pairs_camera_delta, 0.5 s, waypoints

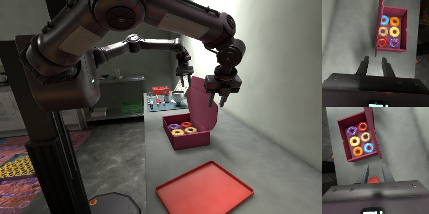R 216 -14 600, 4 70 72, 100 -2 -4, 34. L 168 -145 997, 12 98 -16, -98 10 -17, 35. Base. Camera 431, -6 -95 -31

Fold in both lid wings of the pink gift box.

R: position x=+28 y=-7 z=+8 rotation rx=-0.1 ry=-12.0 rz=-4.4 | L: position x=-1 y=-1 z=+1 rotation rx=-0.1 ry=+0.0 rz=+0.0
